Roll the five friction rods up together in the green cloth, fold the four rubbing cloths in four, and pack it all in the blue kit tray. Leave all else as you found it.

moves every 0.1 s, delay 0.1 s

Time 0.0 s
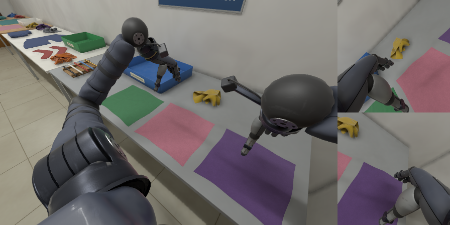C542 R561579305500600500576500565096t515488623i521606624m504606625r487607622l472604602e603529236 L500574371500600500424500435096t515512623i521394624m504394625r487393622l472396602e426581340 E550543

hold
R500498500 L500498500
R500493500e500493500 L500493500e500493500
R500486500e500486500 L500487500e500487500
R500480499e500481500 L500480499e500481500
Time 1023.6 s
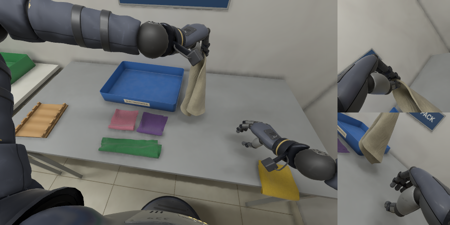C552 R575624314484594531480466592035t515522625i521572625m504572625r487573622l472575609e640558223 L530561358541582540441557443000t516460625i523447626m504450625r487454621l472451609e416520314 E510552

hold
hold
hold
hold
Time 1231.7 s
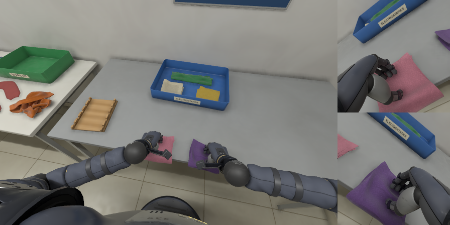C552 R544657305488599506508495600026t516527623i521568626m504570625r488564622l472566609e624593252 L488656318513599503481505402040t515481624i521426626m504426625r487425622l472423609e401618265 E510552

R499503497500498500500 Lt500506500
R500503497500498500500
R500503496499498500500
R499503497499498500500
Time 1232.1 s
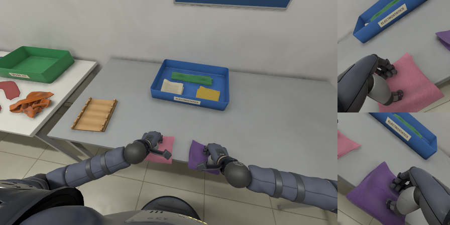C552 R544657304488599506505495600026t516527623i521568626m504570625r488564622l472566609e624593252 L488657318513599503481505402041t515482624i521426626m504426625r487425622l472423609e401618264 E510552

R499503498500498500500 L500504499
R500503498 Lt499504501
hold
hold
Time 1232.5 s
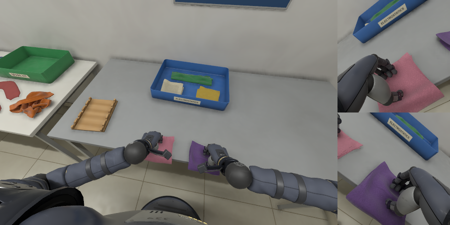C552 R544657304488599506503494600026t516527623i521568626m504569625r488564622l472566609e625592251 L488657318513599503481505402041t515481624i521426626m504426625r487425622l472423609e401618264 E510552

hold
hold
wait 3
R498498502502500499500 L501500499502502500500
R496494505504501498500t499496501i500501500r500502500l500502500 L502496498505504499500i500499500m500499500r500499500l501499500
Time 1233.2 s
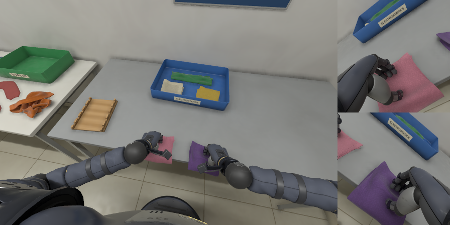C552 R544656304488599507503493600028t516526624i521568626m504569625r488564622l472566609e624593251 L488656318512599503480506402042t515482625i521426626m504426625r487425622l472423609e401618264 E510552

R494489508507501498500t499494501i500505500m500504501r500508500l500508500 L504491497508505499500t500504500
R494487507508500498500r500509500l500509500 L504487496510506499500t500501500i500498500m500498500r500498500l500498500
R495488504509500498500t500494500i500507500m500506500r500510500l500510500 L503488496510506499500t501498500r500499500
R497490501510500498500t500497500i500503500m500503500r500505500l500505500 L502490496510505499500i500498500m500498500r500499500
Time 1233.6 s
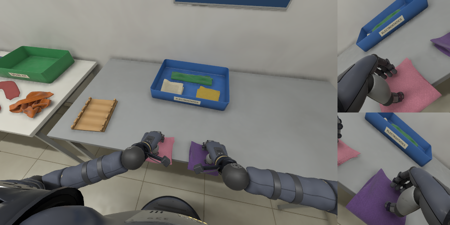C552 R542651307492598518504482598039t515520624i521574626m504574625r488574622l472576609e622595252 L490652316515598515472519406046t514485625i521424626m504424625r487423622l472421609e398616262 E510552

R498492498511501498500t500496500i500503500m500503500r500504500l500504500 L500493496511502498500l500499500
R499494495512501498500i500502500m500503500r500503500l501503500 L499494495512500498500t500500499r500499500l500499500
R499495493512500497500e498507493 L498495493512499498500m500499500r500499500
R499495492512500498500t500498500i500502500e497506494 L498495492512499497500t500501500i500499500m500499500r500498500l500498500
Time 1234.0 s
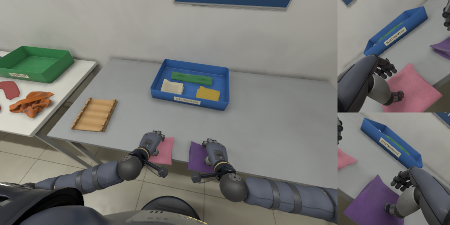C552 R541648306495594535504465594046t515516624i521577626m504578625r488578622l473580609e622598249 L489648315517593532471535411046t515484624i521423626m504422626r487422622l472420609e396616255 E510552

R498496492512501498500m500501500l500501500 L499496492512499497500t500501500
R498498491511501498500i500502500m500501500r500502500 L499497492511499498500t500502500i500498500m500499500e496498484
R498499490511501498500i500501500 L498499491511499498500e496498484
R498500490512500498500t500498500i500501500m500502500l500502500 L498500490512499498500t500502500i500498500m500498500r500498500l500499500
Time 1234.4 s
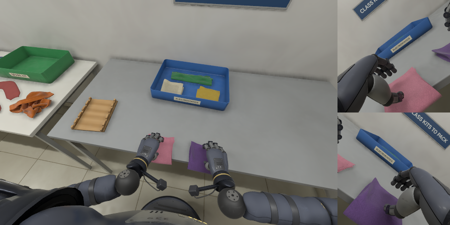C552 R541646303498586551504449586049t515515624i521579626m504579625r488580622l473581609e620602245 L489647312520586547474551418049t515486624i521421626m504421626r487421622l472419610e394616248 E510552

R498501489512500498500i500501500 L498501489512499497500
R498501488512501498500i500502500m500502500r500502500 L498501488511499497500m500498500l500498500
R498502487512501499500 L497502487511499497500t500501500i500499500
R497502485511501499500t500498500i500502500m500501500l500501500 L497502486512499498500t500502500i500498500m500498500r500498500l501498500
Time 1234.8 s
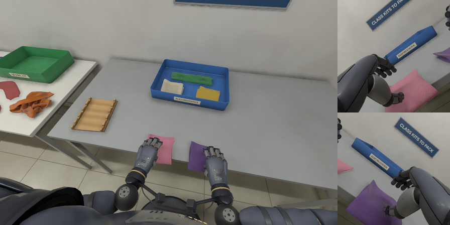C552 R540646298500576566503434576052t515513624i521581626m504581625r488582622l473583609e617606241 L488647307522576562477565428052t515487624i521420626m504419626r487419622l472416610e393615240 E510552

R497502484511501498500m500501500 L497502485512499498500m500499500
R497503484512501498500r500501500l500501500 L497502484512499497500m500499500
R497505483512501499500e491510495 L497504483511500497500
R497507482511500499500 L496507483511500497500
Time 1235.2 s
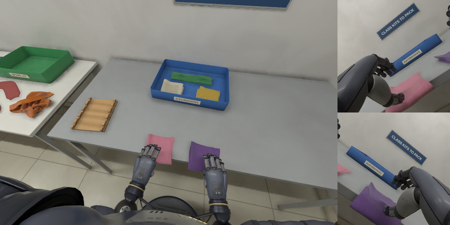C552 R539647291503563578502422563055t514512625i521582626m504582625r488583622l473584609e614611237 L487648300524563574481578440055t515488624i521418626m504418626r487417622l473415610e394615235 E510552

R497511484509500499500 L496511484509500497500
R497515486508500500500 L497515486508500497500
R498518489507500500500 L498519489507500498500
R499521493506500500500 L499520493506500498500
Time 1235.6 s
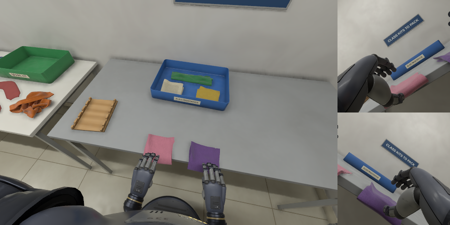C552 R538653285503552585502415552055t514512625i521582626m504582625r488583622l473585609e609616235 L486654294527552581484586451055t515488624i521418626m504418626r487417622l473415610e396616233 E510552

R500522497504500500500 L499521497504500499500
R500521499503500500500 L499521500503500499500
R500516499e493506493 L500517500
R500510499e496504491 L500511500
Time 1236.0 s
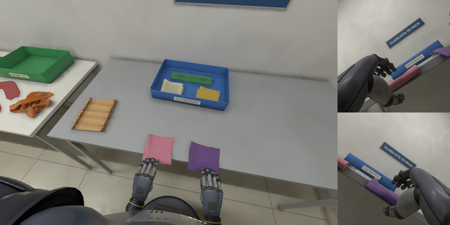C552 R538661284503547588502412547055t514512625i521582626m504582625r488583622l473585609e605619233 L485662293528547584486588455055t515488624i521418626m504418626r487417622l473415610e400619234 E510552

R501505499e498502494
L500501500
hold
L500500500
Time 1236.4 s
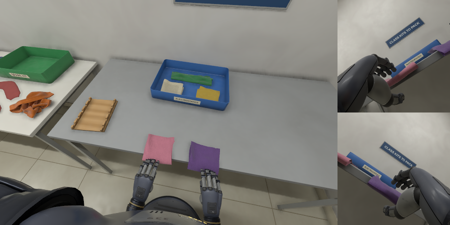C552 R538662284503548588502412548055t514512625i521582626m504582625r488583622l473585609e604619231 L485663294528547584485588455055t515488624i521418626m504418626r487417622l473415610e401620234 E510552

R500500502t501499500i500501500m500501500r500501500l500501500 L500500501t500501500i500499500m500499500r500499500l500499500
R501500508501500499500 L501498507501499500500
R502499514t500498500i500502500m500502500r500502500l500502500 L503497514t500502500i500498500m500498500r500498500l500498500
R503498518t500498500 L504497518
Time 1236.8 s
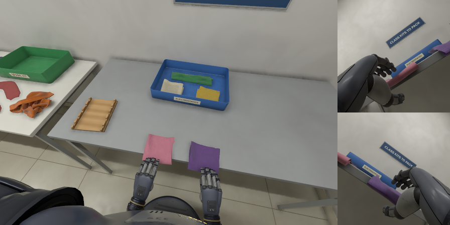C552 R538662287504547588501412547057t515511625i521583626m504583625r488584622l472586609e605619233 L486662297527546584486589456057t515489624i522417626m504417625r487416622l473414610e401620235 E510552

R504498519t500499500 L504497518l500500499
R503498517 L503497516l500501500
R503498514t500501500i500499500r500499500l500499500 L502498514t501500500i499501500m500501500r500501500
R503498513m500499500 L502498514
